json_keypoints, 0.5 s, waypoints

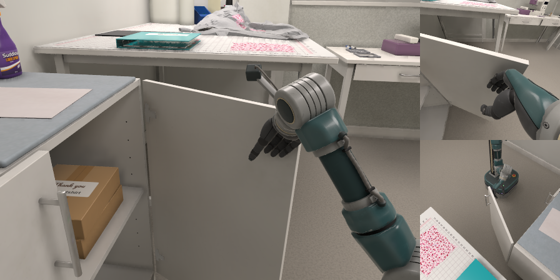R 419 -524 777, 46 -23 -86, -45 -89 0, 44, tips 15 17 125, 21 76 125, 4 76 125, -12 77 122, -27 79 110. Camera 456 111 1079, 11 -91 -41, -99 -12 2
{"arm": {"points": [364.0, -495.9, 880.2, 433.2, -495.5, 777.1, 404.6, -552.3, 777.3], "thumb": [14.5, 17.4, 124.6], "index": [21.4, 76.1, 125.5], "middle": [4.3, 75.7, 125.5], "ring": [-12.3, 76.7, 122.0], "little": [-27.2, 78.8, 109.6]}}

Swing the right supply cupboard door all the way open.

{"arm": {"points": [303.2, -607.3, 877.4, 377.4, -607.2, 777.8, 350.1, -664.8, 777.8], "thumb": [14.5, 17.8, 124.6], "index": [21.4, 76.3, 125.5], "middle": [4.3, 76.8, 125.5], "ring": [-12.3, 76.9, 122.0], "little": [-27.1, 78.8, 109.6]}}
